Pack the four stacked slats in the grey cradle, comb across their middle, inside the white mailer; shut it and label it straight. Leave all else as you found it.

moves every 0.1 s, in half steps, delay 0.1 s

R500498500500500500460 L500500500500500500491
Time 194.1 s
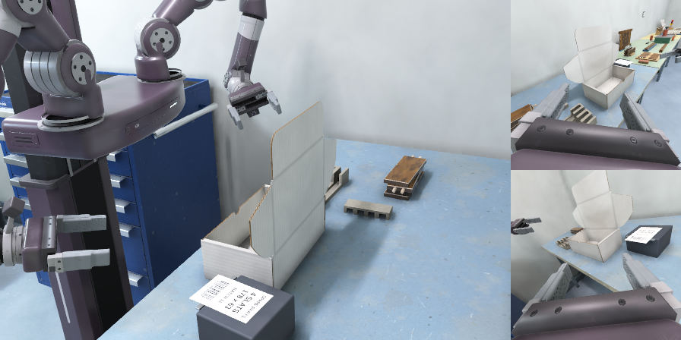C523 R430608433593516532530511405094e385536438 L499588539526519405406528480094e497511602

R492498494500500500460 L506502506507508474500
R481500485500500500460e485502485 L519506513517522431500e500500502
R481500485500500500474 L527508519521530403500
R490498492 L527510519521532397500
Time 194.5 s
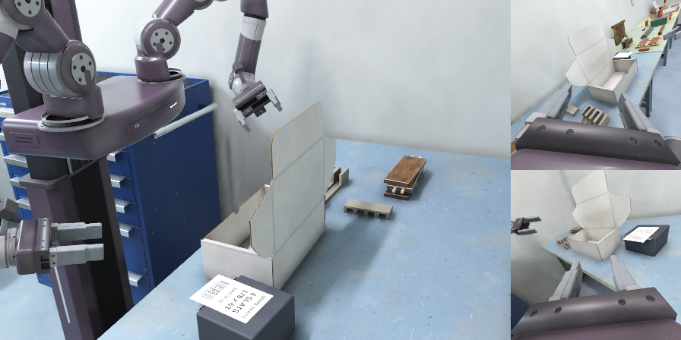C523 R428609431594516532530511405039e384536436 L502589541522518404419558492085e498511602

L529512521521532397500
L529514523521532395500
L529512521519532395500
L531512521517532395500
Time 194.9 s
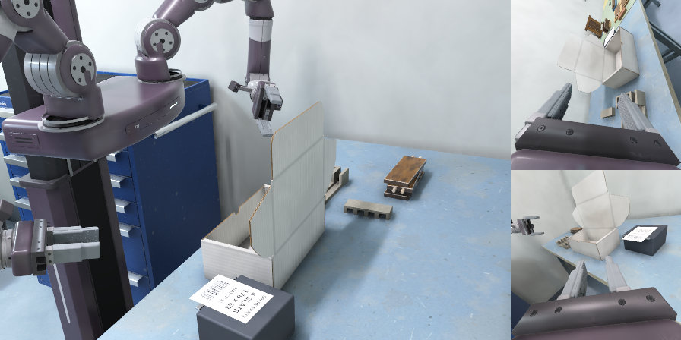C523 R427608431593516532530512405036e383536436 L508592545513518403484597516085e498513602

R500500500 L531512521515532395500
L531514523515534395500
L531514523513536395500
L533514524511536395500
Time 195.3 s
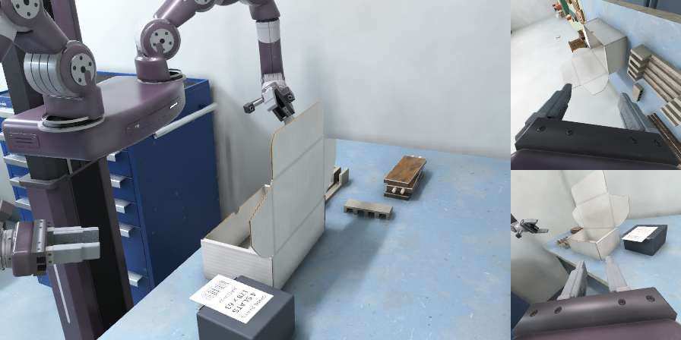C523 R427608431593516532530512405036e383536435 L514595550504522402562576519085e499515602

L533516524511536395500
L533516524509538395500
L533516522507540398500
L533516524507542398500
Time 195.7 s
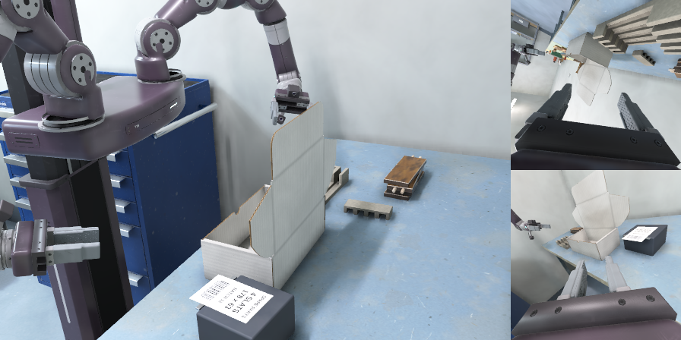C523 R427608431593516532530512405036e383536435 L522599555496527404600509498085e500519602

L535516524505544398500
L535516524503546398500
L533516524503546400500
L533516524501548402500
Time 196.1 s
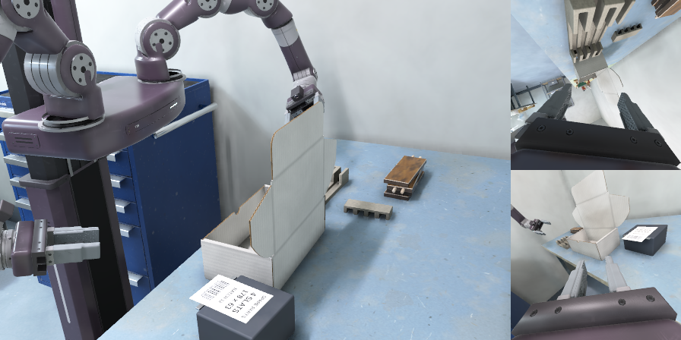C523 R427608431593516532530512405036e383536435 L529603560488536407573440467085e502523601

L533516526501552402500
L533516526501554402500
L525512519500540428500
L510506508500518468500
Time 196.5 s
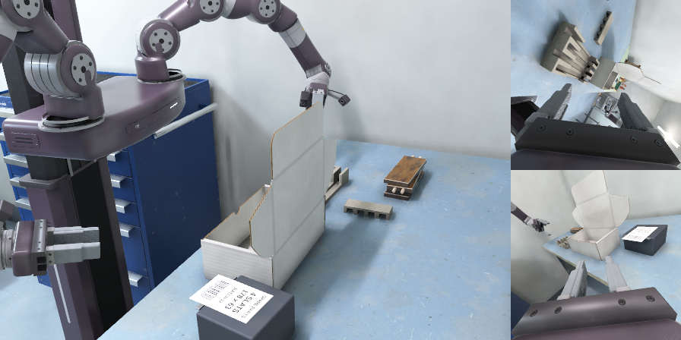C523 R427608431593516532530512405036e383536435 L537606566483546413501412453085e504527601

L502500502500504492500
L498498500
hold
hold
hold
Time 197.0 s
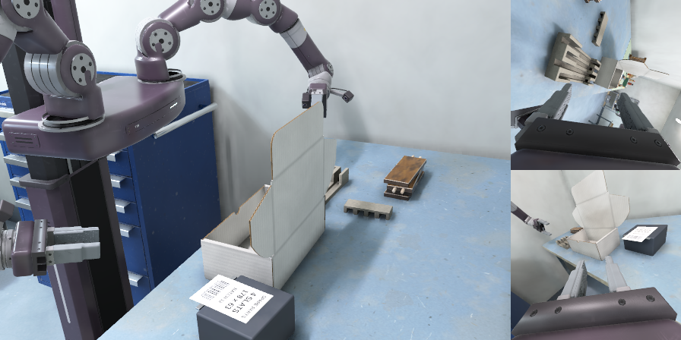C523 R427608431593516532530512405036e383536435 L537607566483547414493412453085e504528600

R498498502 L498498500
hold
R498498500
hold
L498498500
L502500502500506492500
L515506511500528458500
L525512521500550424500
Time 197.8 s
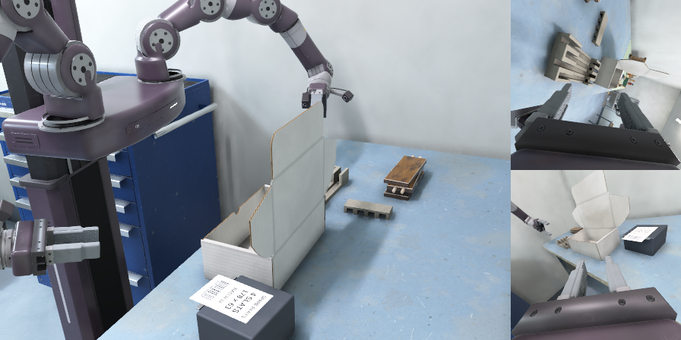C523 R427608431593516532530512405036e383536436 L537607566483548414490412453085e504528600

L531516525500562410500
L533516526498566410500
L533516524498568412500
L531516525500570412500
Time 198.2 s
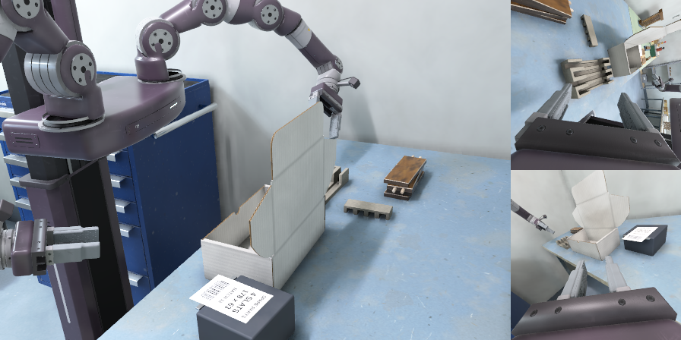C523 R427608431593516532530512405036e383536436 L544610571480558421426438473085e506533600

L531516525500572414500
L527512523500568424500
L517508513500540456500
L506502504501514486500
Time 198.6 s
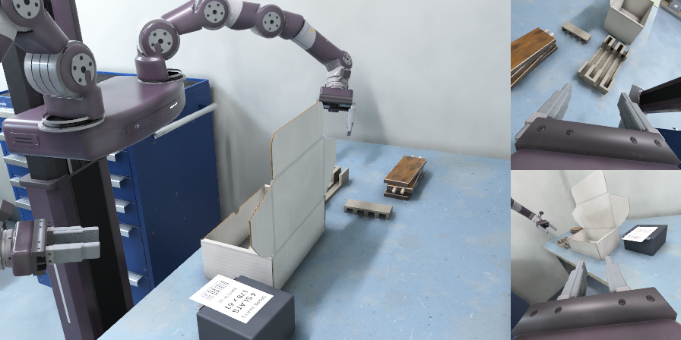C523 R427608431593516532530512405036e383536436 L551614576481569431402494521085e507537598

hold
hold
B501500499
B510499493
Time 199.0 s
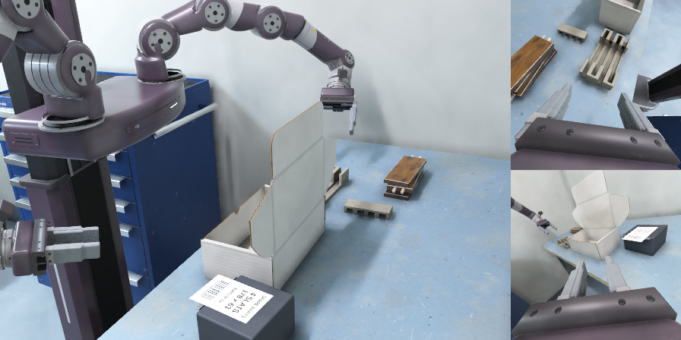C523 R427608431593516532530512405036e383536436 L552614576481571432404500527085e507537598

B525497483
L504502498500500500500 B540495472
B549494466
B552494464
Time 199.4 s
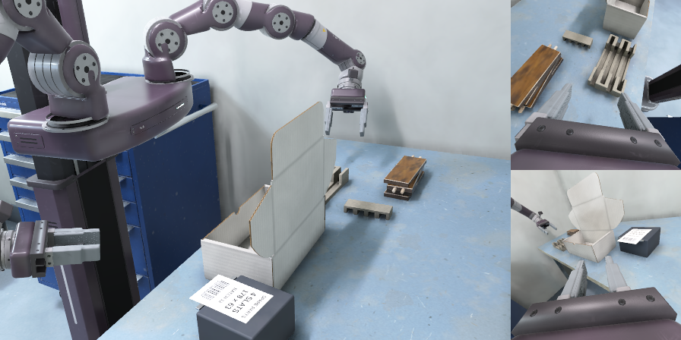C523 R430608426595515527526511404036e387536433 L561613566478571433405500531085e519537589

B547494467
B537495473
B522497484
B507503493
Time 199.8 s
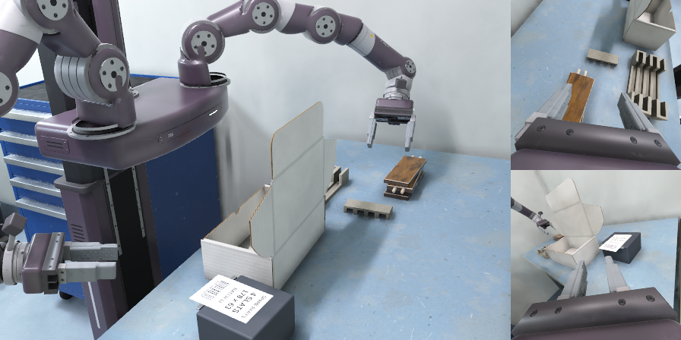C523 R439609414597516518517512402036e395536426 L583615541471571436409499540085e541537569

B498514492
B497529485
B498543477
B498552472
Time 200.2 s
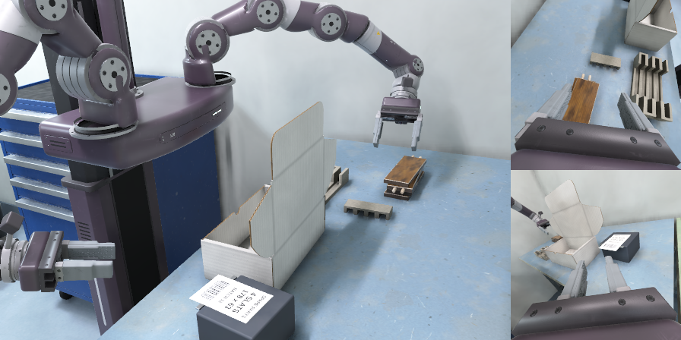C523 R437609418598515515514512402036e396536432 L585613540470571437410500543085e546537570

B498556469
B499555469
B499548473
B498536480
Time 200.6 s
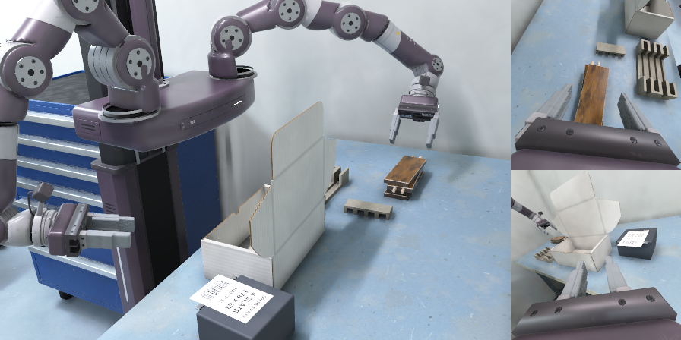C523 R440608440599516507505511401036e399536456 L598614548464571439414500551085e561537580

B499521488
hold
hold
hold
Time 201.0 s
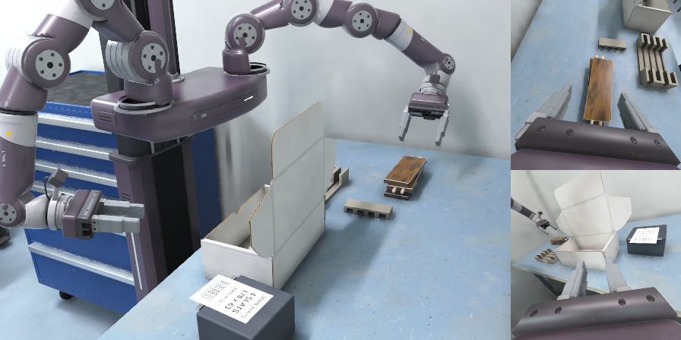C523 R442608449599516502501511401036e400537467 L604614551461570441416500554085e568537584

hold
hold
hold
hold
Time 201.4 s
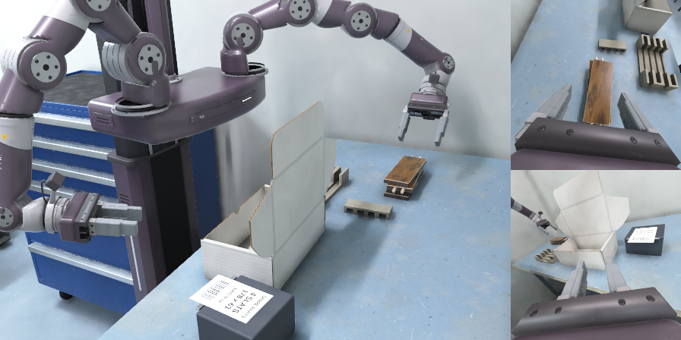C523 R441608448599516503501512401036e400536466 L603614550461571441416500554085e568537584

hold
R493474474
R489446448
R485424431
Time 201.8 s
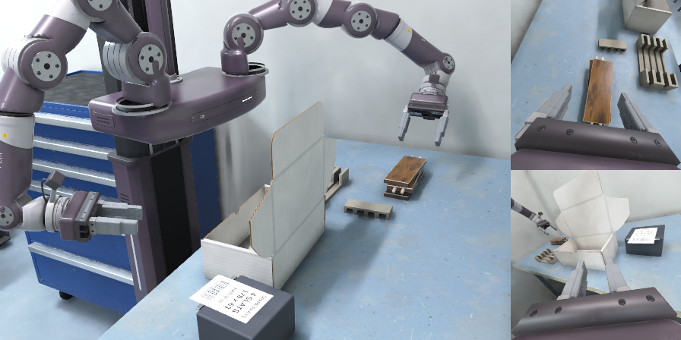C523 R441606446599516503501512401036e401535466 L603614550461571441416500554085e568537584

R484414419
R482408413
R482406413
R482410415
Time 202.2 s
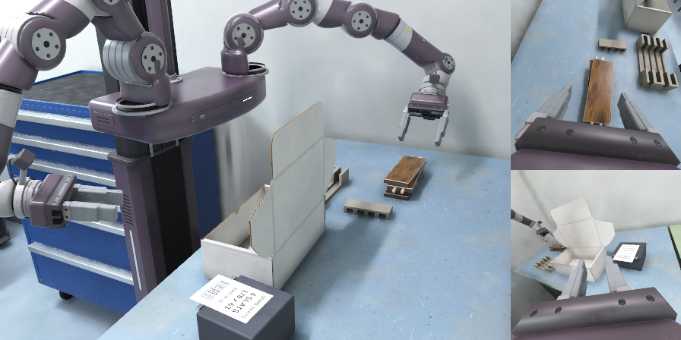C523 R438589430599516503501512401036e404525461 L604614550461571441416500554085e568537584

R484416421
R487430435
R490444450
R493468472
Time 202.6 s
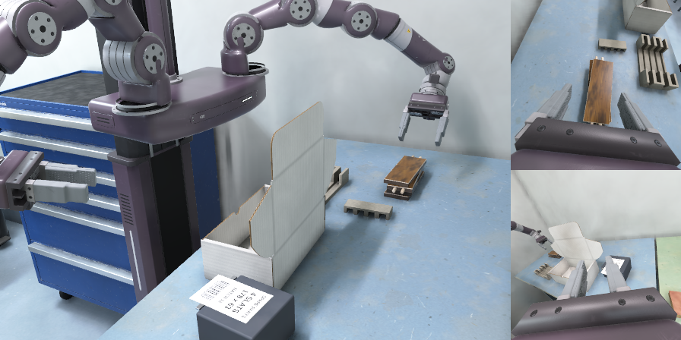C523 R435572414599516504502512401036e405519456 L603614550461571441416500554085e568537584

hold
hold
R498498502
hold
hold
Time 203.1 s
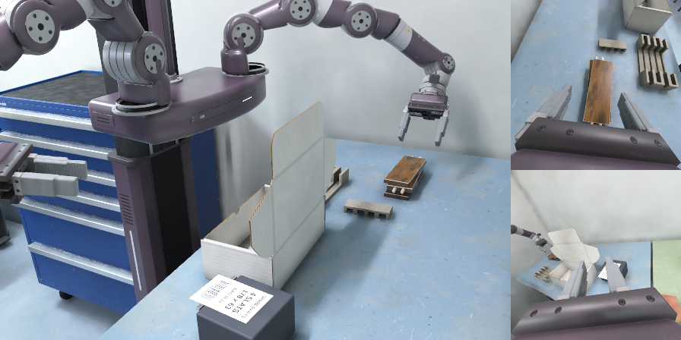C523 R434568410599516503501512401036e405519455 L603614550461571441416500554085e568537584

R500500502
R510500498498498502500
R530500493496494506500
R551500487494490508500
R573500482492484510500
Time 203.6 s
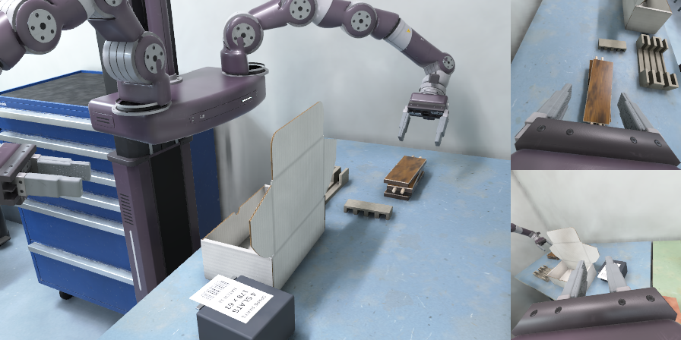C523 R437568409598518505503510401036e406518454 L603614550461571441416500554085e568537584

R595500481489480515500
R619502484485478517500
R640500491481474517500
R658496502479470517500
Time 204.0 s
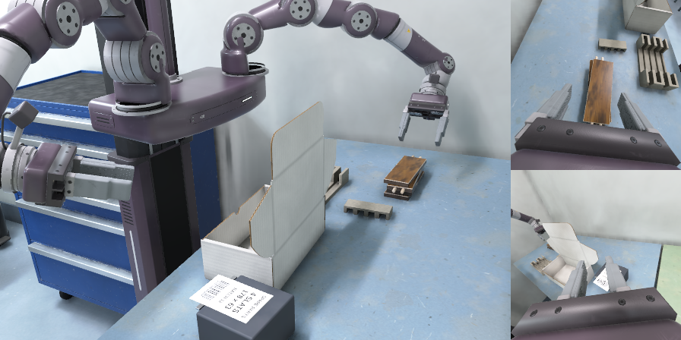C523 R457569405595528517516504401036e419515450 L603614550461571441416500554085e568537584

R673494516475468517500
R686490533471466515500
R695484555467464512500
R700480578464464508500
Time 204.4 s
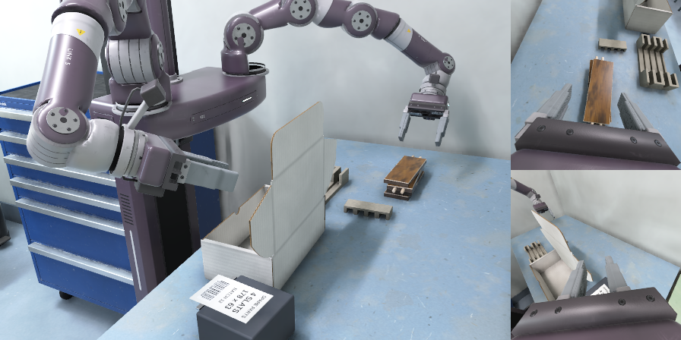C523 R494568408584544532540490409036e440511449 L604614550462571441416500554085e568537584

R697474601464464504500
R688470623464462500500
R675464642466464496500
R658460655468466492500
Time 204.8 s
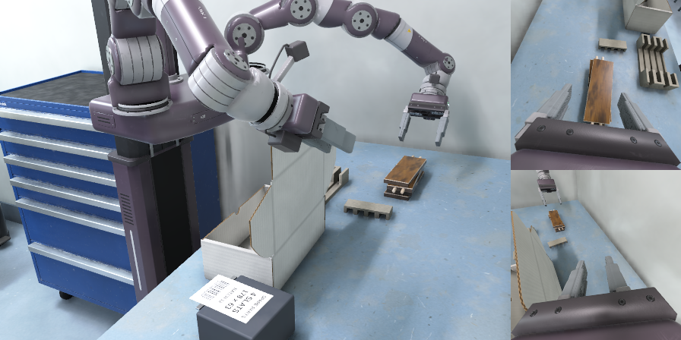C523 R536564428572557541564471428036e462506459 L604614551461571441416500554085e568537584

R636458664469468489500
R614458667473468487500
R592458664477472485500
R572460653481476485500
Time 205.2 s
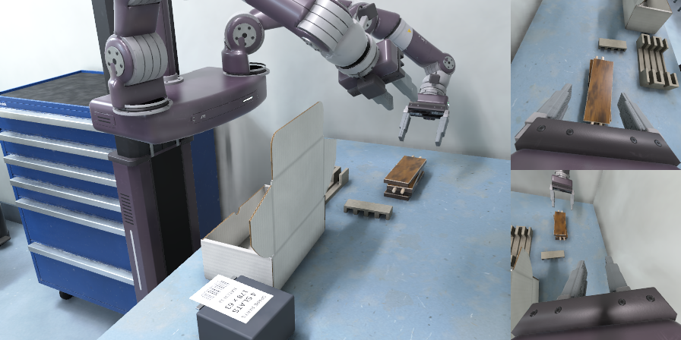C523 R567556462565562544576454454036e476501475 L604614551461571441416500554085e568537584

R553462636485478487500
R538466614489482489500
R522474589492486490500
R511482562496490492500
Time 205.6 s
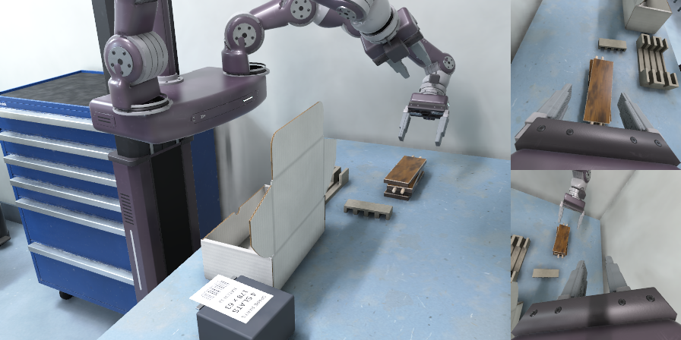C523 R580549491563562547577443472036e480498488 L604614551461571441416500554085e567537584

R504488534498494494500
hold
hold
R498498498
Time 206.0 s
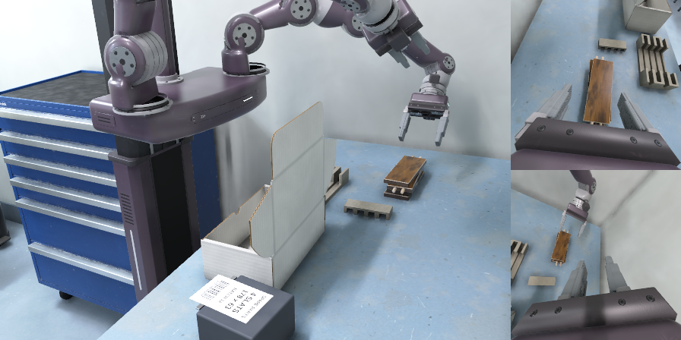C523 R582547500563561548576439478036e481497492 L604614551461571441416500554085e568537584

hold
R494504506
R489524525
R484548543
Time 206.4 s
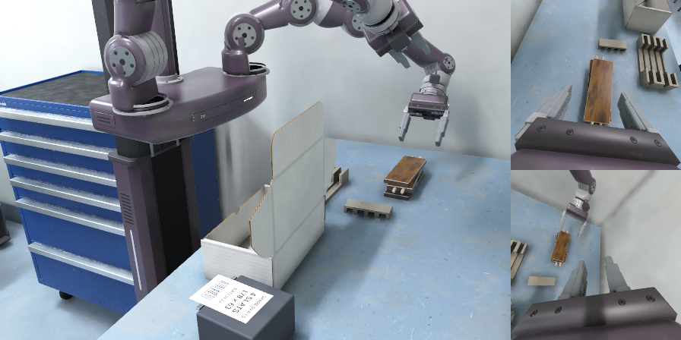C523 R582547500563561548576439478036e481497492 L604614551461571441416500554085e568537584

R479566561
R475578569
R474582573
R474582573
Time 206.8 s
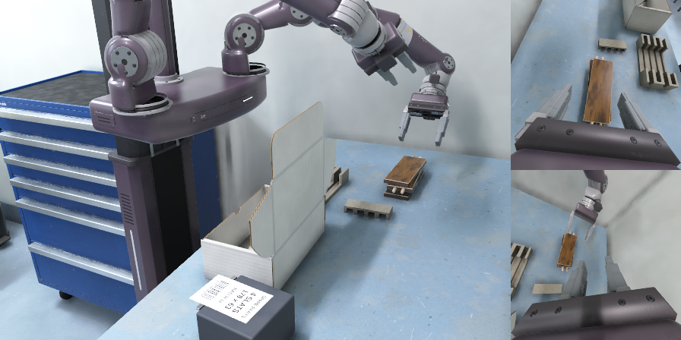C523 R579561512563561548576439478036e479500497 L604614551461571441416500554085e568537584

R474584573
R475582571
R477576567
R479566561
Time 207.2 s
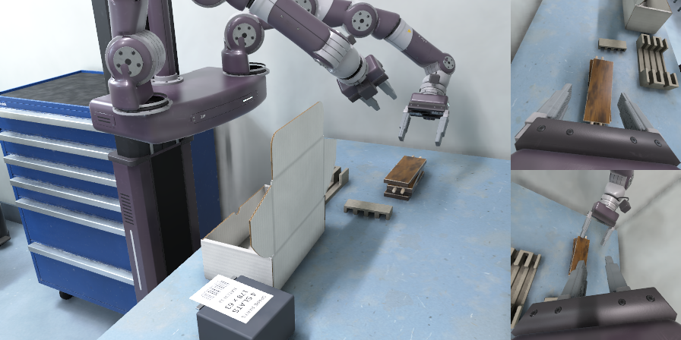C523 R574579528563561548576439477036e478508503 L604614551461571441416500554085e568537584

R482554549e505530522
R486540537e509518516
R491520518
hold
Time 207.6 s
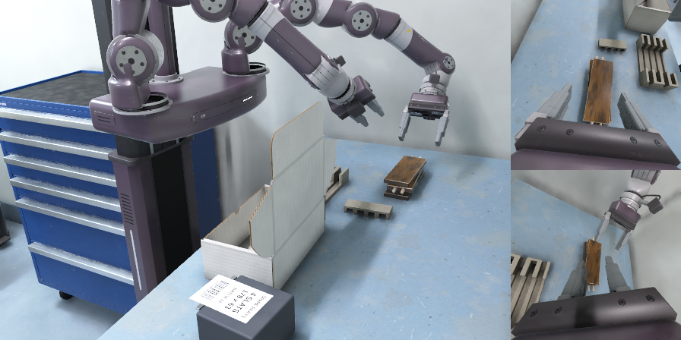C523 R571591539563561548576439477036e479515508 L604614551461571441416500554085e568537584

hold
hold
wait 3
R496496500
hold
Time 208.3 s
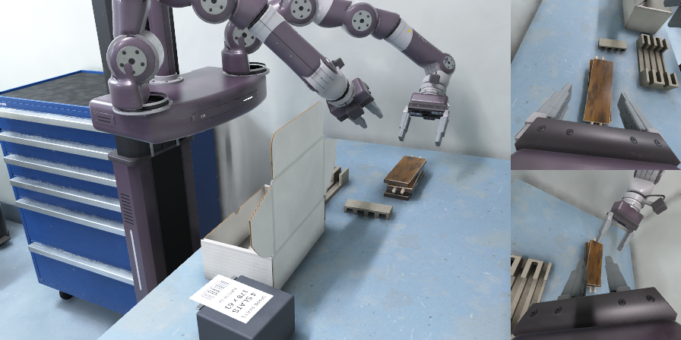C523 R571592540563561548576439477036e479515508 L604614551461571441416500554085e568537584

hold
L488520503
L480544505
L476552505
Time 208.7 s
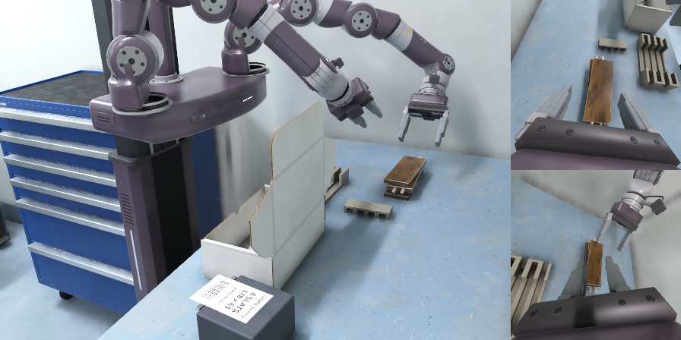C523 R571592540563561548576439477036e479515508 L603616551461571441416500554085e567538584

L480550505
R496498498 L488542503
L494534500
L496522500
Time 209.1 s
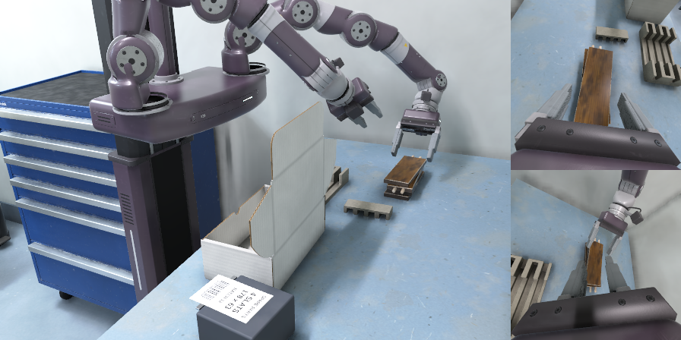C523 R571592540563561548576439477036e479515508 L600627552461570441416500554085e567544585

L496510500502500500463
L496502500
hold
hold
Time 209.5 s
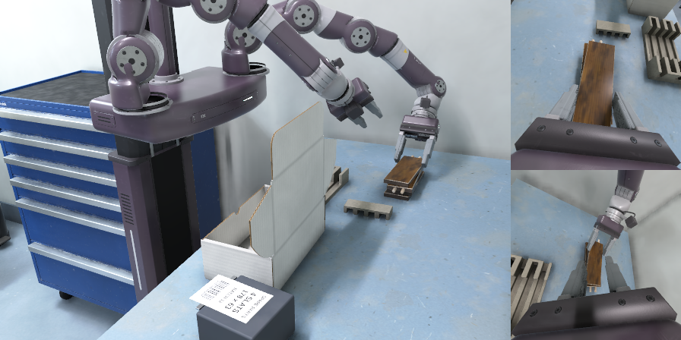C523 R570592540563561548576439477036e479515508 L599630552461571441416499555062e567547585

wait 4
L498494498
L496474500502496506500
L492450500507494518500
L478434497518488541500
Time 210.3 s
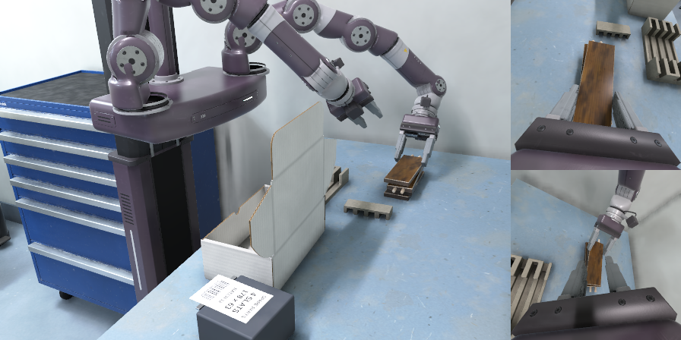C523 R571592540563561548576439477036e479515508 L599628552461571441415497553062e567545585

L464426492527480563500
L451426486532476573500
L445428483532478573500
L447438485529480569500
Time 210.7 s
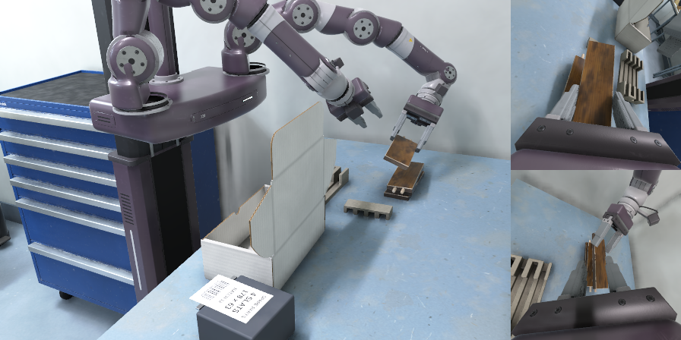C523 R570592540563561548576439477036e479515508 L593614551442562447419456538062e569541582

L455450486525482561500
L472470491514488539500
hold
hold
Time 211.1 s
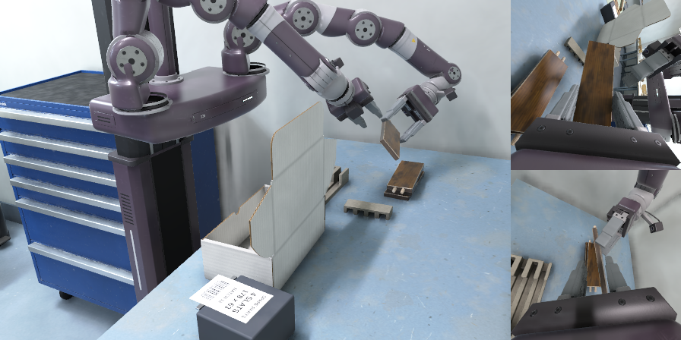C523 R570592540563561548576439477036e479515508 L585604548426544448441421518062e570542580

hold
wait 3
L494496498
hold
hold
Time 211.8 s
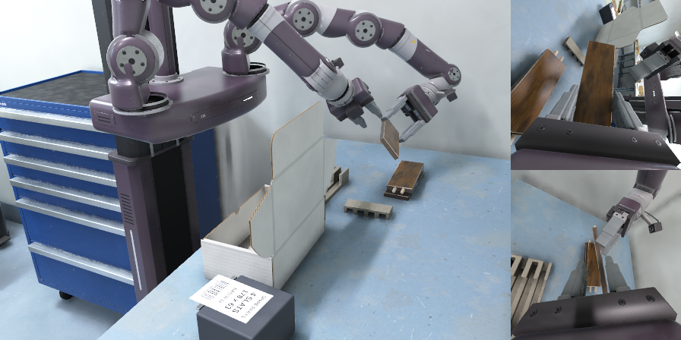C523 R571592540563561548576439477036e479515508 L585604548426543448442421517062e570542580

hold
R518512509500498498500
R539526516502496498500
R541534512502496500500
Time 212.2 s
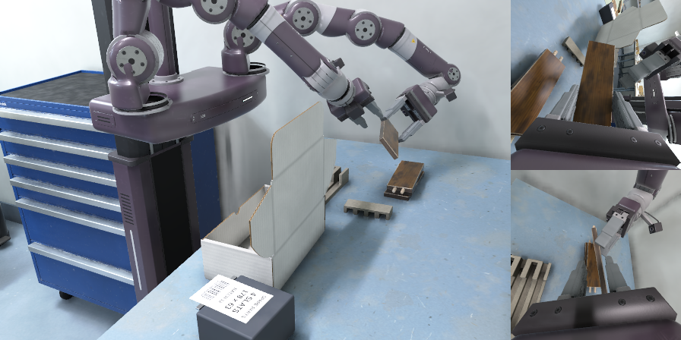C523 R572593540563560549576439478036e480516508 L584604548426543448441421517062e570542580

R530532505502498500500
R514518499
R502504498500500498465
hold
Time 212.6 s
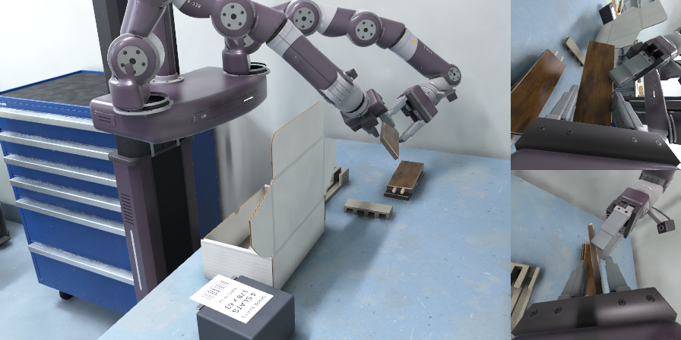C523 R579599542562560551577439479036e488523509 L585604548426543448442421517062e570542580

hold
hold
hold
hold
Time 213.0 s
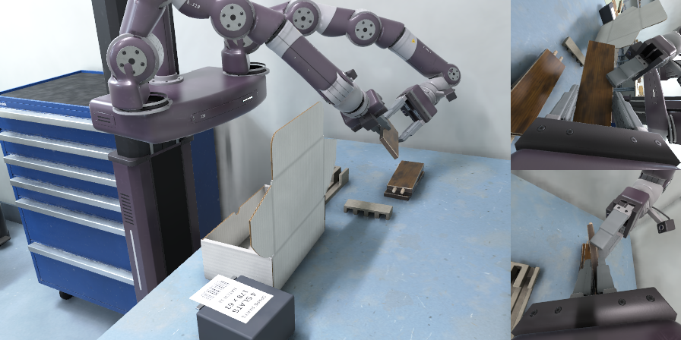C523 R579599542562560551576439479011e488524509 L585604548426543448442421518062e570542580

L496496498500500500523
hold
L496498500
hold
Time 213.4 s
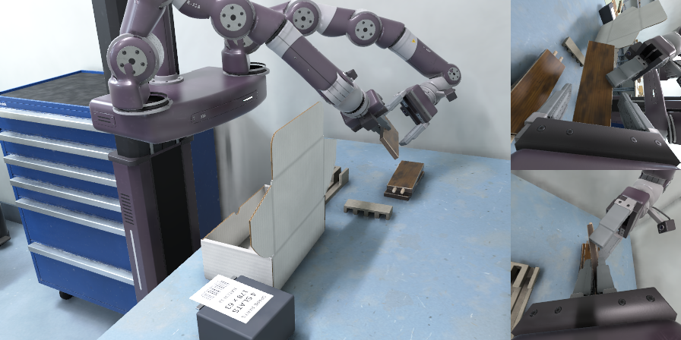C523 R579599542562560551576439479011e488524509 L585604548426543448442421518085e570542580

L500496502500500498500
L520478507498502492500
R492498500502500500500 L541460516493506482500
R462502500504504510500 L536448542480514457500
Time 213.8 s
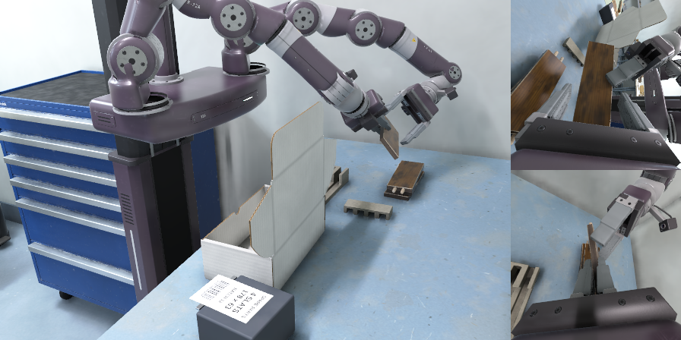C523 R579599542562560551576439479011e488524509 L587602548427544448440422518085e570542580

R428506498507508522500 L517450569469522429500
R396508497511510529500 L496484584464526414500
R378512498514512535500 L488532581464526416500
R372518500514512539500 L496578542473522433500
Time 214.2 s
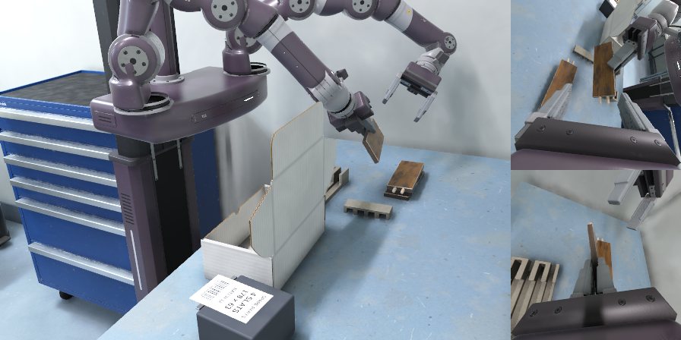C523 R567601541557565551582451472011e482517509 L592595561444563445417461541085e565523588

R376524500514512541500 L510600498482516455500
R384530500516514545500 L526586453491510476500
R394536501516514547500 L535560428
R424544502512512535500 L533540430
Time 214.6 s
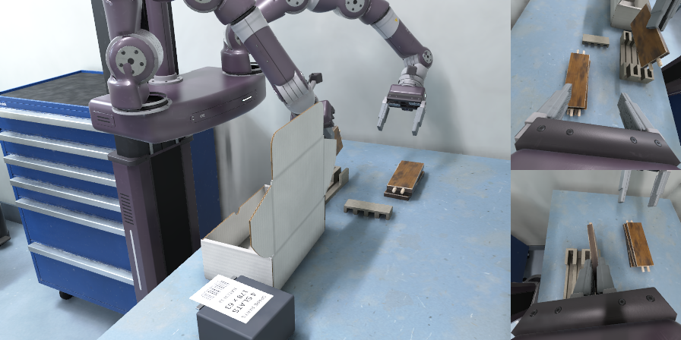C523 R541606542542574554589480459011e474509508 L594613563461570440416500554085e564527591

R454546502509508524500 L523528447
R476530501 L511514469
R490510500 L501504488
hold
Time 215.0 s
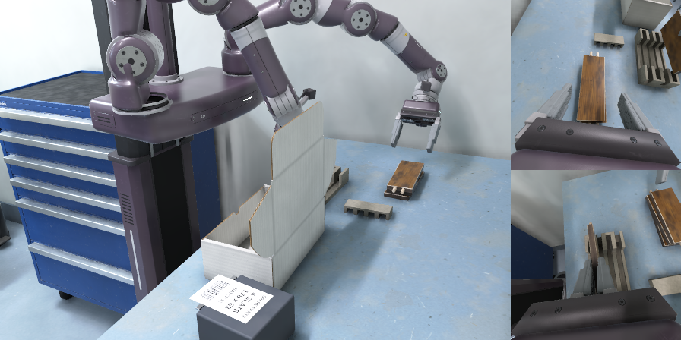C523 R530614542531576557588500453011e477511507 L599620552461570441416500555085e567537585

hold
hold
hold
hold
hold
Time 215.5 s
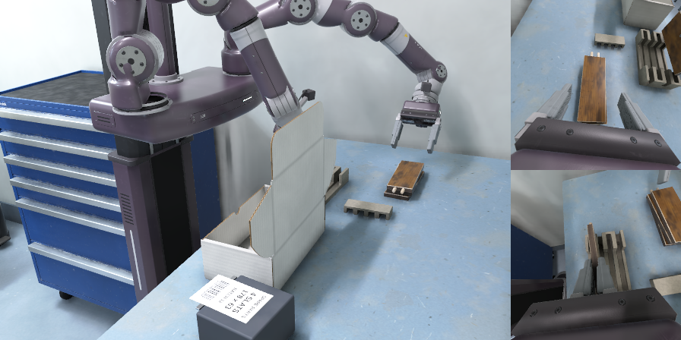C523 R530615542531577557588500453011e477511507 L599620552461570440416500554085e567537585

L498496500
hold
L498498500
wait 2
R506502494500506502500 L496528496500490500500
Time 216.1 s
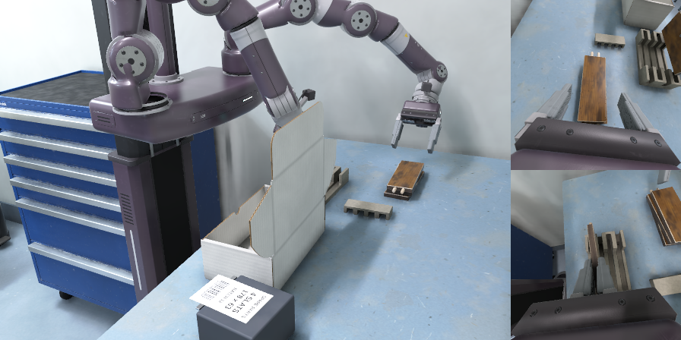C523 R530615542531577557588500453011e477511507 L599620552461570440416500554085e567537585

R513508489500510502500 L494556492502480498500
R510516490 L494562494
R500522494 L496548498500494500500
R492520490500502500500 L498530500
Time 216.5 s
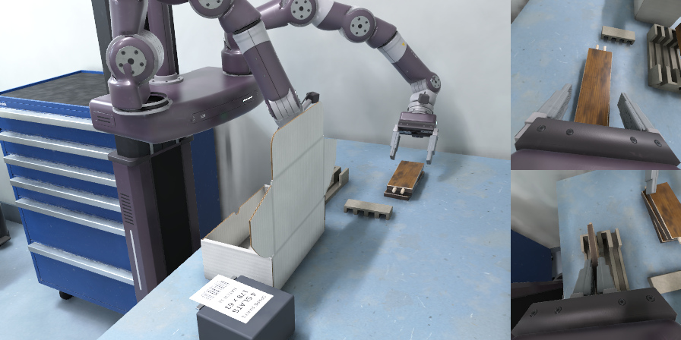C523 R532617541532577555586501449011e478513507 L599629551467571438412500547085e567541585

R489514487 L498512500500498498463
R491514488 L496502498
R494520494
R496524500
